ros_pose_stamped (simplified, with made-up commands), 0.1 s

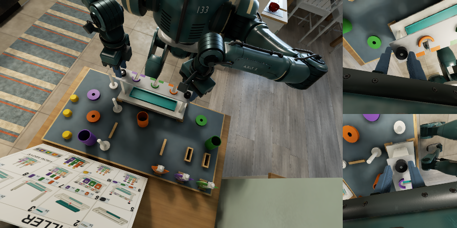R 379 -153 936, -1 0 -100, -100 -4 1, 34. L 384 110 935, 1 -1 -100, -60 -80 0, 34. Base. Camera 702 63 1416, -41 2 -91, -28 95 14
right_pose: {position: {x: 0.3790, y: -0.1535, z: 0.9363}, orientation: {x: 0.721, y: -0.693, z: -0.003, w: 0.002}}
right_gripper: {position: 0.0341}
left_pose: {position: {x: 0.3837, y: 0.1099, z: 0.9352}, orientation: {x: 0.949, y: -0.315, z: 0.005, w: 0.002}}
left_gripper: {position: 0.0344}
base: {forward: 0.0000, left: 0.0000, turn_left: 0.000}

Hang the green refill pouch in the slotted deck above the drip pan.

right_pose: {position: {x: 0.3993, y: -0.1574, z: 0.9563}, orientation: {x: 0.796, y: -0.605, z: -0.003, w: 0.003}}
right_gripper: {position: 0.0621}
left_pose: {position: {x: 0.4149, y: 0.1278, z: 0.9537}, orientation: {x: 0.959, y: -0.281, z: 0.031, w: 0.010}}
left_gripper: {position: 0.0303}
base: {forward: 0.0001, left: -0.0001, turn_left: 0.000}
